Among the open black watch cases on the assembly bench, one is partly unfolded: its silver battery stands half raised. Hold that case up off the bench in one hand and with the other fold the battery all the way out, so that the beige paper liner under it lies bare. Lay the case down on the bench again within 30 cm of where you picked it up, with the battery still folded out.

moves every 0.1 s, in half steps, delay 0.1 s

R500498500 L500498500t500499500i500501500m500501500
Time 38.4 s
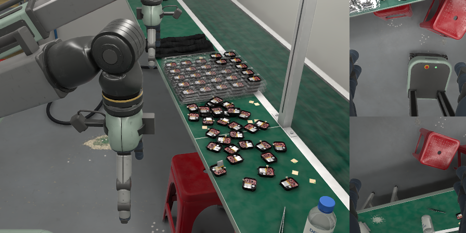C535 R487622374500600500501500600126t500425646i512574647m488574647e465571379 L491628516500600500499500400126t500575645i512426647m488426647e468576513

L500498500500504500500t500488500i500512500m500512500
L502498498500508500500i500512500
L507500490500526502500t500489500i500511500m500511500
L513502481500548504500t500492499i500510499m500511499
L522508470500572504500t500494500i500511500m500511500
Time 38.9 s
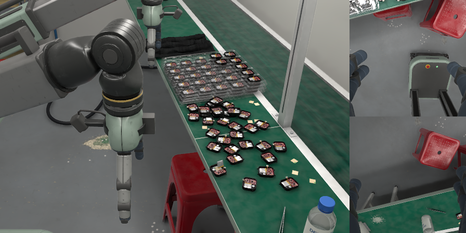C535 R487622374500600500501500600126t500425646i512574647m488574647e465571379 L492628516499600500492500400107t500562646i512439647m488439647e470577512

L531516458500592506500t500494500i500511500m500511500
L538526449502604506500t500494500i500512500m500512500
L542534443504610506500t500493500i500512500m500512500
L545538439504612506500t500492500i500512500m500512500
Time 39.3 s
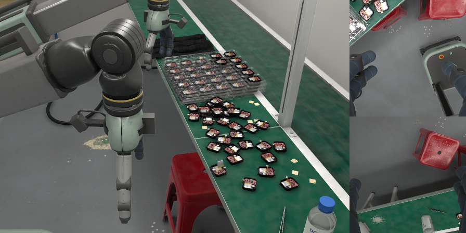C535 R487622374500600500501500600126t500425646i512574647m488574647e465571379 L496631509496600501446499416086t500555646i512452647m488453647e476579505

L545540439504612506500t500492500i500505500m500505500
L545542439506614504500t500491500i500505500m500505500
L545542439506614504500t500491500i500504500m500504500
L545542439506614502500t500491500
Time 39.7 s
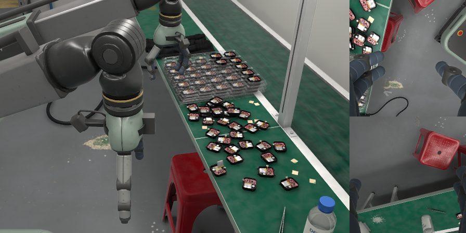C535 R487622374500600500501500600126t500425646i512574647m488574647e465571379 L504638500496600507407498463068t500545646i512461647m488461647e483585494

L545542439506614502500t500498500i500504500m500504500
L543542437508614501500t500488498i500512498m500512498
L543542439508614499500t500495499i500504499m500504499
L543542439508614499500t500485497i500509498m500509498
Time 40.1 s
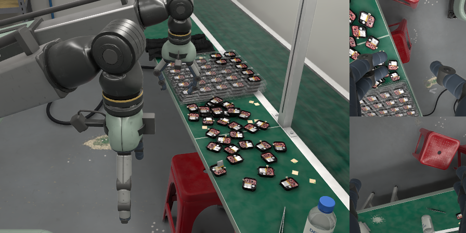C535 R487622374500600500501500600126t500425646i512574647m488574647e465571379 L511645490500599512403497525051t500536645i512469646m488469646e487591483

L543542439506614496500t500503501i500494501m500494501
L542542441506614496500
L542542441506614494500
L542542443504614494500
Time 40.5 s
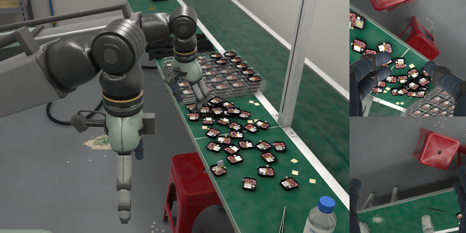C535 R487622374500600500501500600126t500425646i512574647m488574647e465571379 L517651482508599513430497571050t500534645i512467646m488467646e488596477

L542542441504614494500
L542542441503614492500
L542542443503614492500
L542542443501614492500
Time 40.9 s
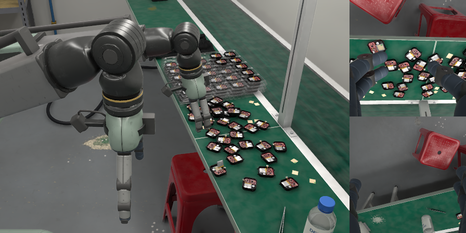C535 R487622374500600500501500600126t500425646i512574647m488574647e465571379 L525659471519598506493496600056t500537646i512464647m488465647e490604471

L542542443499614492500
L540542447499610492500
L535540454497604492500
L529536466497584492500
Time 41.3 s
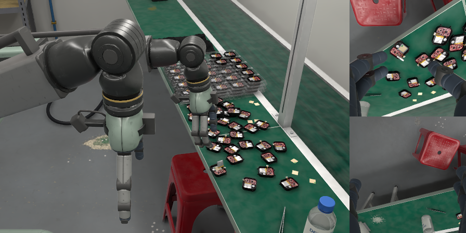C535 R487622374500600500501500600126t500425646i512574647m488574647e465571379 L531665463522597494545495589056t500537646i512464647m488464647e493608470

L520530477496562494500
L509522487498538496500
L502514494
hold
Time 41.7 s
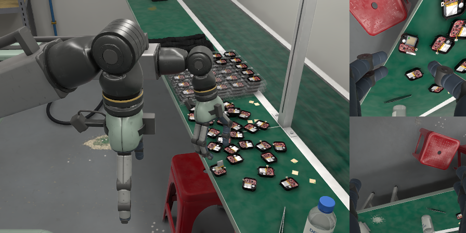C535 R487622374500600500501500600126t500425646i512574647m488574647e465571379 L535671458521597484576494565056t500537646i512464647m488464647e497613471

L500502500500502498500
hold
L500498500
hold
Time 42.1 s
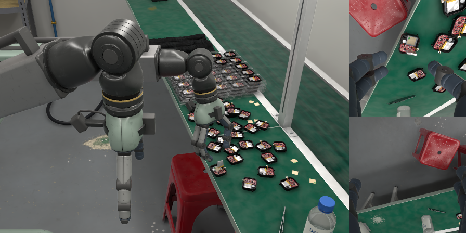C535 R487622374500600500501500600126t500425646i512574647m488574647e465571379 L535672457521596484578493563056t500537646i512464647m488464647e497614471

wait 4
L500496500
hold
hold
hold
L500500500500498500500t500499500i500501500m500501500
L500508500498496500500t500493499i500505500m500505500
L502524500498492500500t500499500i500501500m500501500
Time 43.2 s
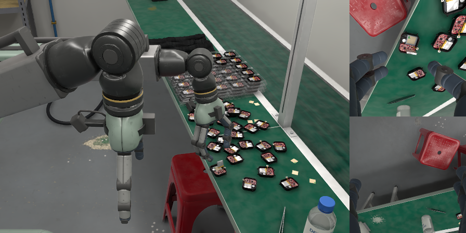C535 R487622374500600500501500600126t500425646i512574647m488574647e465571379 L535671457521596484577493563055t500537646i512465647m488465647e497615471

L504542500498490500500t500491498i500507499m500507499
L504558502t500501500i500500499m500499500
L504568500i500499500m500499500
L502562500i500498501
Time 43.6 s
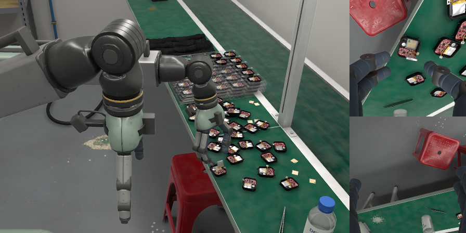C535 R487622374500600500501500600126t500425646i512574647m488574647e465571379 L536677457522596484575494566045t500531645i512469646m488469646e497619471

L500554500500498500500m500499500
L498538500
L498526502
L500514500
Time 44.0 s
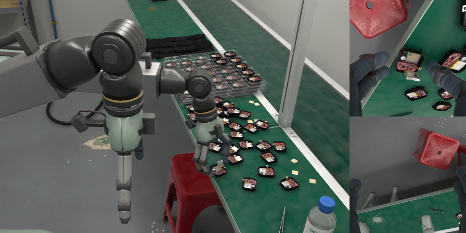C535 R487622374500600500501500600126t500425646i512574647m488574647e465571379 L536686457522596484574494567050t500534645i512467647m488467646e498627471

L500508500
hold
hold
L498498502500502502500i500501499
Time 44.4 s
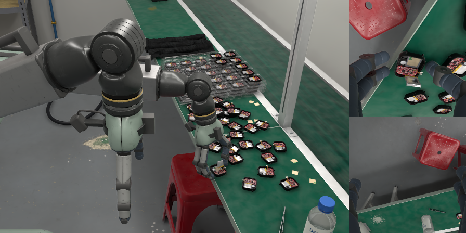C535 R487622374500600500501500600126t500425646i512574647m488574647e465571379 L536688457523596484574493567050t500534645i512467647m488467646e497628471

L498492502t500497500i500504499m500503500
Lt500492499i500507499m500506499
Lt500487497i500509498m500510498
Lt500487497i500510498m500510498
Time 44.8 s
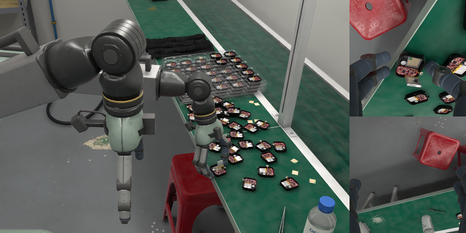C535 R487622374500600500501500600126t500425646i512574647m488574647e465571379 L536687457522596484574494567042t500529645i512471646m488470646e498628471

Lt500489498i500509499m500509499
L500496502500502500500i500508499m500509499
Lt500491498i500508499m500509499
Lt500490497i500509498m500510498
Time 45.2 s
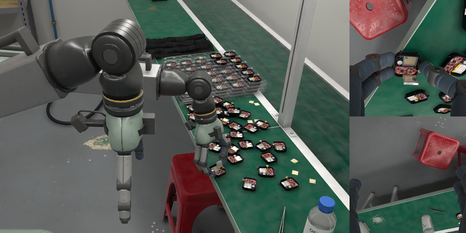C535 R487622374500600500501500600126t500425646i512574647m488574647e465571379 L536687458522596484575494566033t500524644i512476646m488474646e498628471

Lt500489497
hold
hold
hold
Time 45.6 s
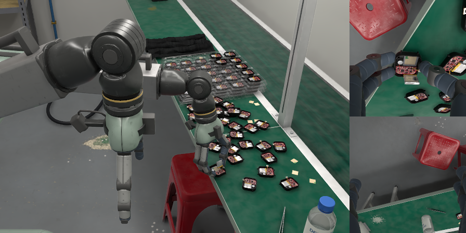C535 R487622374500600500501500600126t500425646i512574647m488574647e465571379 L536687458522596484575494566032t500524644i512476646m488475646e498627471

R500500504498498498500 L500496500
R501502510496494496500 L500488500
R504508530491484489500 L500470500
R508514553485470483500 L500450502500496500500
R516526583476456472500 L502418504498484500500t500491498i500508499m500508499
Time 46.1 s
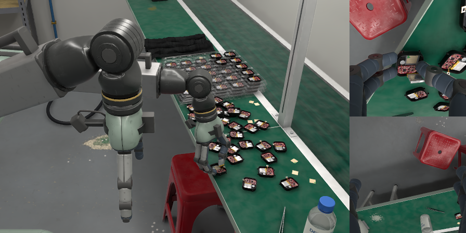C535 R487623375502600498498502600126t500425646i512574647m488574647e464572381 L536685458522596484575494566024t500520643i512479645m488478645e498626471

R520534608470444466500 L501388510498466500500i500507499m500507499
R525542628465436459500 L500366526498442498500t500490497
R526546640463430457500 L497356546500418496500t500489496i500508498m500507498
R527548646463428455500 L495362572500402494500t500488496m500508498
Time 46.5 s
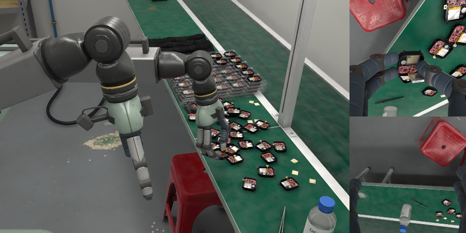C535 R492629393524596485469522592126t500425646i512574647m488574647e452581406 L536667460525596488560494580024t500520644i512480646m488480646e496609471

R527550648463428455500 L495376590500392494500
R529550649463426455500 L497404594500392494500
R529552647461426455500 L498432588502398494500
R529552647461426455500 L499462566502420496500
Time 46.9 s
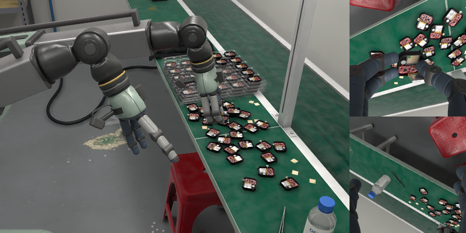C535 R497637416553583482445550567126t500425646i512574647m488574647e440596425 L536649474530595505507493600023t500520645i512481646m488480646e493595474

R529552647463428453500 L499480546502444498500
R530552645463428455500 L500492526502468498500
R530552645463428455500 L499496512
R530552645465430457500
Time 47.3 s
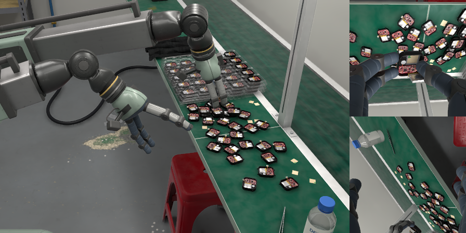C535 R503645439576564492441575530126t500425646i512574647m488574647e432612437 L536645481529595515476492597023t500520645i512481646m488480646e494593475

R532552643469436462500 L498498500500498500500
R532550641474448468500
R532548635482462477500
R528542616 L500498500
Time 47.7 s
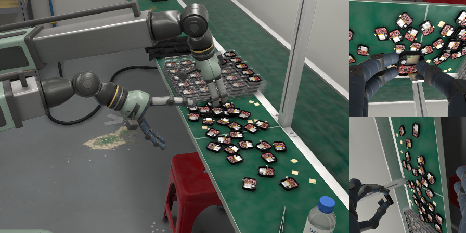C535 R508652459587549508451587500126t500425646i512574647m488574647e432622444 L536645482528595515475492596023t500520645i512481646m488480646e494593475

R523534594496488494500
R515522563
R509512539
hold
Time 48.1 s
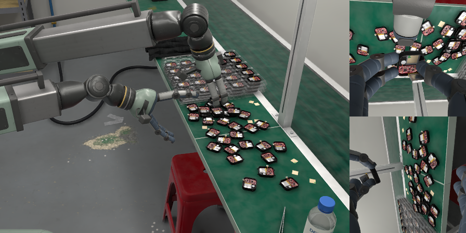C535 R512658477589544514457590492126t500425646i512574647m488574647e436630456 L536645482528595515475492596023t500520645i512481646m488480646e494593475

hold
R500500502500500500500
hold
hold
hold
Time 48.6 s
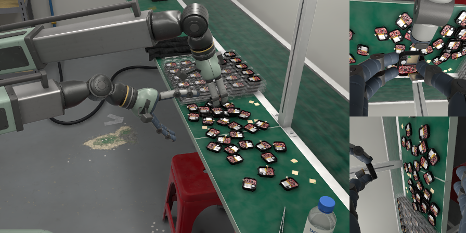C535 R512658478589544515457590492126t500425646i512574647m488574647e436630457 L536645482528595515475492596023t500520645i512481646m488480646e494593475

hold
hold
R500496500 L498498498
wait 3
R496496496 Lt500487495i500507499m500507499
R493496491 L498500500
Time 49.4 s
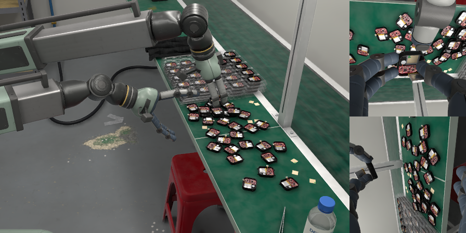C535 R512658478589544515457590492126t500425646i512574647m488574647e436630457 L536645482528595515475492596023t500520645i512480646m488480646e494593475

R483498479 L498502504
R475498464 L493506512502500502500
R466498449 L482522533508504507500
R460498443 L470540554511506511500
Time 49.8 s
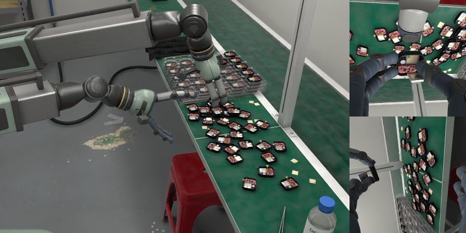C535 R509658474589544515457590492126t500425646i512574647m488574647e433630453 L535647483527595516475491596024t500520645i512480647m488479647e493594476

R464498447 L458568575517508513500
R471500460 L452592587519508515500
R482498475 L452616583519508515500
R491498485 L459628571517508513500
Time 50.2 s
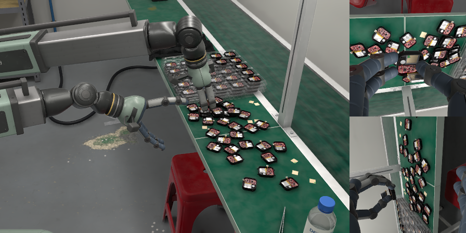C535 R504658467589544515457590492126t500425646i512574647m488574647e428630447 L529658494522595523480481596024t500520645i512480647m488479647e491601481

L473626546
R498498498 L484616527
L493594512
L496572506502500500500
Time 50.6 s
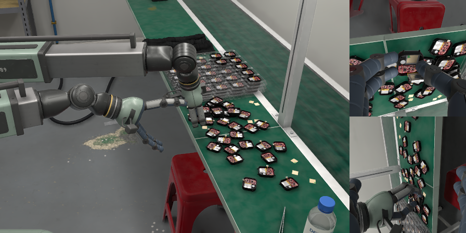C535 R503658466589544515457590492126t500425646i512574647m488574647e427630446 L524679502518594528484475595024t500520645i512480647m488479647e488622486

L498546502
L498528500
L498516498
L500508498
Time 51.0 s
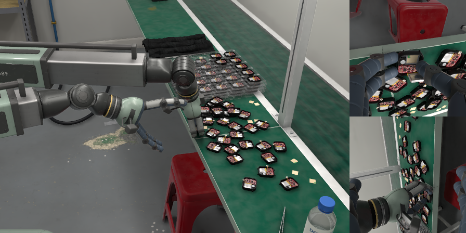C535 R503658466589544515457590492126t500425646i512574647m488574647e427630446 L524685502518594529484474595023t500520645i512480646m488479647e488627486

hold
hold
L500504500
hold
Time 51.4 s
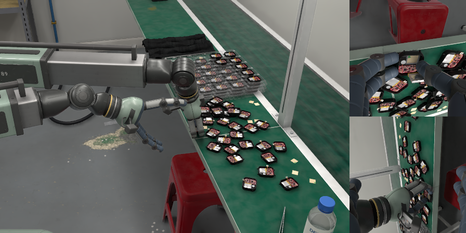C535 R503658466589544515457590492126t500425646i512574647m488574647e427630446 L524686502518594528484474595023t500520645i512481646m488480647e488628486

hold
L500502500500500502500t500494498i500503500m500504499
L500498502t500499500i500500501m500500501
L500496502497500508500t500502500i500498500m500498500
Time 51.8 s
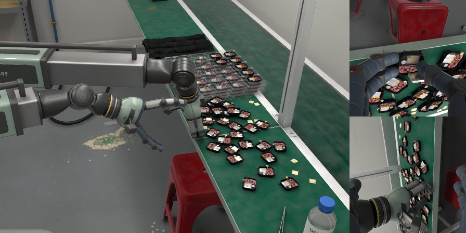C535 R503658466589544515457590492126t500425646i512574647m488574647e427630446 L524686502518594528484475595024t500521645i512481646m488480647e488628486

L500496504493500512500t500504500i500495500m500495500
L502498504489498515500t500511500i500488500m500489499
L504498506485498519500t500512500i500486500m500489499
L504500506481496519500i500489501
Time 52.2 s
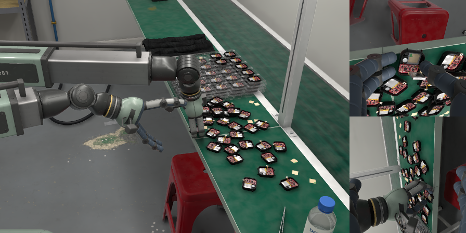C535 R503658466589544515457590492126t500425646i512574647m488574647e427630446 L524685503511597524485478596041t500530645i512473646m488471647e492626489

L501502508477496518500i500491501m500496500
L501504508475494516500i500493501
L499504508473494512500i500493501
L500506506475494506500
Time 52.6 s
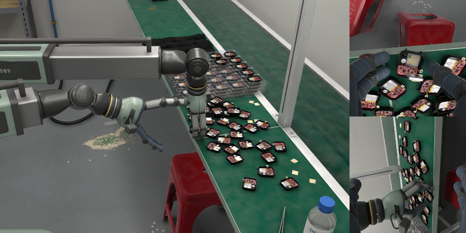C535 R503658466589544515457590492126t500425646i512574647m488574647e427630446 L524686504501599511484490598051t500534645i512467646m488467647e498625496

L498504504480494503500
L500504502486496501500
L500502502490498499500
Li500499500
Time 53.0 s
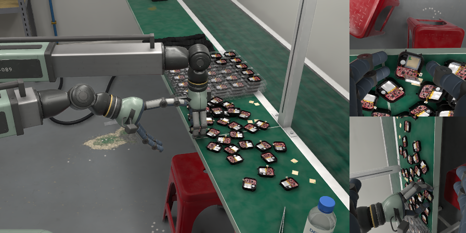C535 R503658466589544515457590492126t500425646i512574647m488574647e427630446 L524687504500600502482498598052t500534645i512464647m488467647e499626501

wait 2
Li500500501
Li500501501
hold
Li500502500
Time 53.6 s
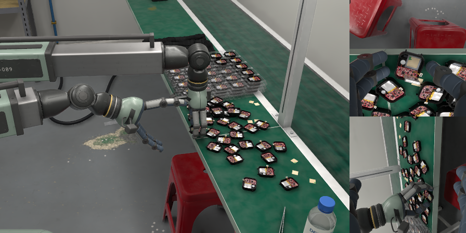C535 R503658466589544515457590492126t500425646i512574647m488574647e427630446 L524687504500600500482500598052t500534645i512465647m488467647e499626503

L500500500500502500500
L500500502500506500500t500498500i500505499m500502500
L500502504500510500500t500497500i500503499m500503500
L500504506502512500500t500492499i500507499m500506499
L500504504502510500500t500487497i500510498m500510498
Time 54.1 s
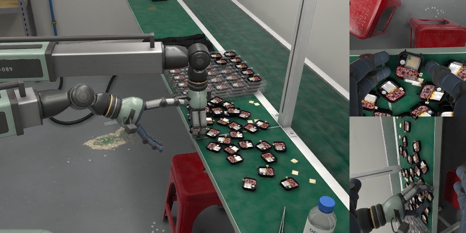C535 R503658466589544515457590492126t500425646i512574647m488574647e427630446 L524687504500600500486501599046t500531645i512468646m488468646e499626503

Lt500501500i500501500m500501500
L500504502t500505501
Lt500508502i500496501m500497501
L500504500500500500500t500504501
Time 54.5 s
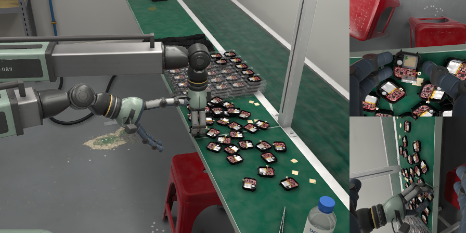C535 R503658466589544515457590492126t500425646i512574647m488574647e427630446 L524687505500600500488500599042t500530645i512471646m488471646e499626503

L500504500t500496501i500503501m500504501
hold
L500504500
Lt500494500i500505500m500505500
Li500505500m500506500
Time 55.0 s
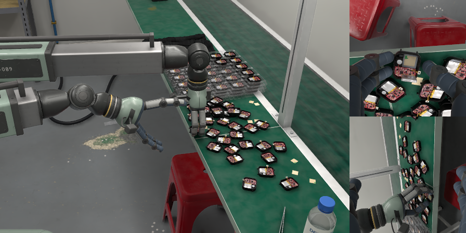C535 R503658466589544515457590492126t500425646i512574647m488574647e427630446 L524687505501600500488500599040t500529646i512474647m488471647e499626503

Lt500493500i500505500
Lt500493499i500505500m500506499
Lt500498499i500501500m500506499
Lt500495498i500503499m500503499
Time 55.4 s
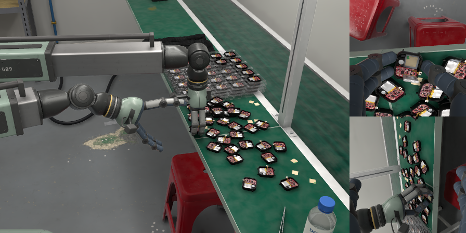C535 R503658466589544515457590492126t500425646i512574647m488574647e427630446 L524687505501600500488500599035t500527646i512477647m488474647e499626503

Lt500489497i500507498m500506498
Lt500484495i500510497m500509497
Lt500483495m500510498
Li500511497
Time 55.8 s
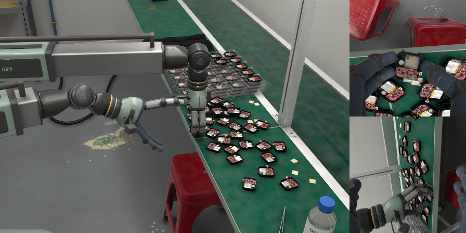C535 R503658466589544515457590492126t500425646i512574647m488574647e427630446 L524687505500600500488500599033t500526645i512478646m488475646e499626503

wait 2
R500498500 L500500500
R500498500500502500500 L500494500
R500498504500506500500 L500476500
R499498510500510498500 L500450498
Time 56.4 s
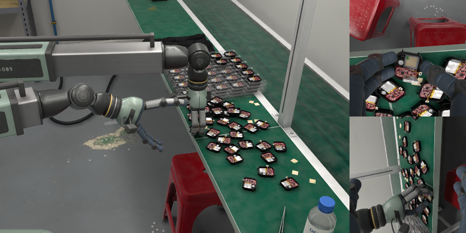C535 R503658466589544514457590492126t500425646i512574647m488574647e427630446 L524686505500600500488500599033t500525645i512477647m488474647e499625503

R500500528502514498500 L500414498500500498500
R503502548502518498500 L500386494500500496500
R506504579502518498500 L505364488501500492500
R509504601502518498500 L509354483501500488500
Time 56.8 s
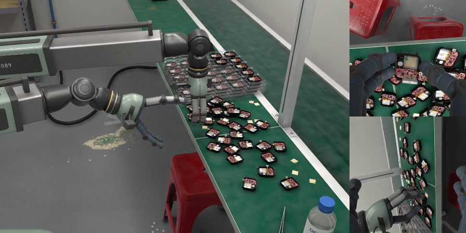C535 R504658472590543507457590497126t500425646i512574647m488574647e428630455 L524671504502600500488500599032t500525645i512477647m488475647e498612503

R510506617502516498500 L516360475501498484500t500491497i500509497m500507498
R507506621502512498500 L518376469501498482500
R506506609 L520404467501498482500
R506504589 L518432471499498482500m500506498
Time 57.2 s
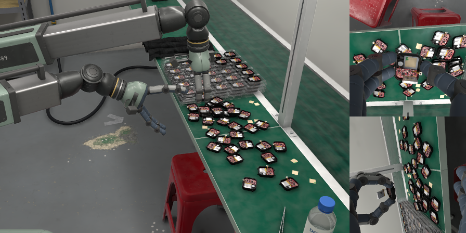C535 R505660490591542500458591501126t500425646i512574647m488574647e431632474 L527651500511599501488501599032t500525645i512478646m488475647e496595499

R504502558 L514460479499500486500
R502502534 L509480487
R501500516 L505490492500500496500
hold
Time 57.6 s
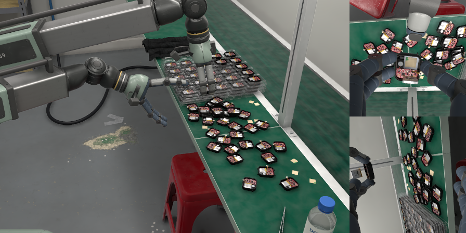C535 R506660498591542500458591501126t500425646i512574647m488574647e432633481 L529646498517599500487502599032t500525645i512478646m488475646e495592497

hold
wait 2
R506498498500498500500
R516496497500496500500
R529496492500490500500
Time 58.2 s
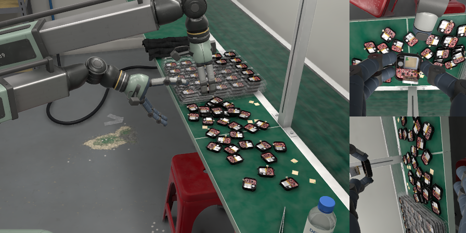C535 R506660498591542500458591501126t500425646i512574647m488574647e433632481 L529646498517598501487502599032t500525645i512478646m488475646e494591496

R539498489500486500500
R545498489502486500500
R549496494502488500500
R548494497
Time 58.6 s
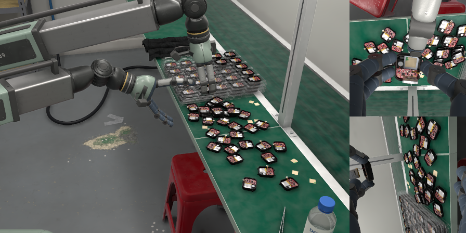C535 R512660497590542506458591498126t500425646i512574647m488574647e439632477 L529646498517598501487502599032t500525645i512478646m488475646e494591496

R544490501500496500500
R540488503
R538486503
R538488503
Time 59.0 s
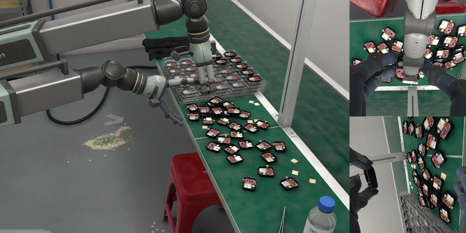C535 R519659497590543509458590497126t500425646i512574647m488574647e444632477 L529646498517598501487502599032t500525645i512478646m488475646e494591496

R538490501
R536494503
R532498502
R528502502
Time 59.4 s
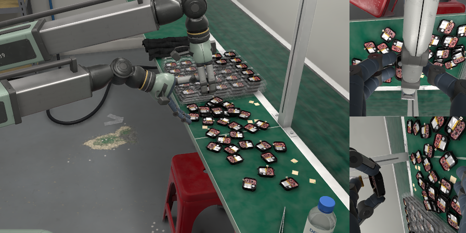C535 R525658498590543509458590497126t500425646i512574647m488574647e449630478 L530646498517598501487502599032t500525645i512478646m488475646e494591496

R526506502
R520506501
R514506501
R508504501
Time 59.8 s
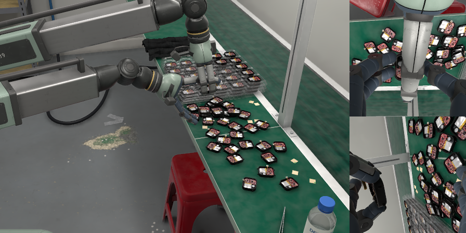C535 R529659498590543509458590497126t500425646i512574647m488574647e454631479 L530646498517598501487502599032t500525645i512478646m488475646e494591496

hold
R498496498
R492492497
R480488497
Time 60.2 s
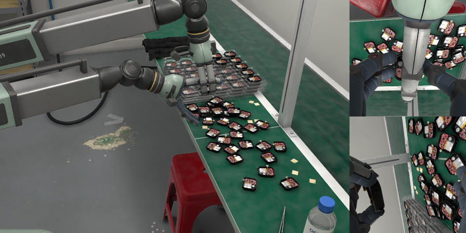C535 R530659498590543509458591497126t500425646i512574647m488574647e454632479 L530646498517598501487502599032t500525645i512478646m488475646e494591496

R466486498
R444488494
R426494493
R404498491
